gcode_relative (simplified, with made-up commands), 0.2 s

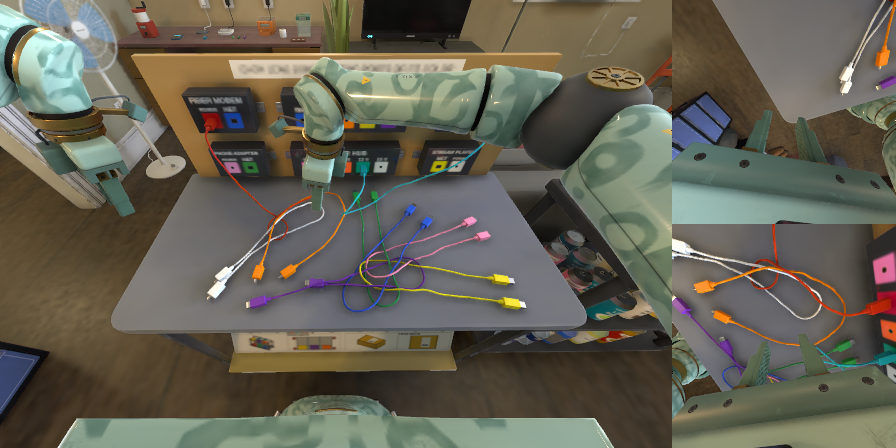R 513 37 125, 5 11 -99, 99 -14 3, 40. L 439 379 184, -16 13 -98, -61 -80 -1, 34. Base. Head 0 51. Camera 154 0 478, 63 0 -78, 0 -100 0

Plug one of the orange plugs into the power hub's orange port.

T1 G91 G1 X-16.0 Y16.4 Z-3.0 A-0.2 B6.7 C-16.2 S40.2
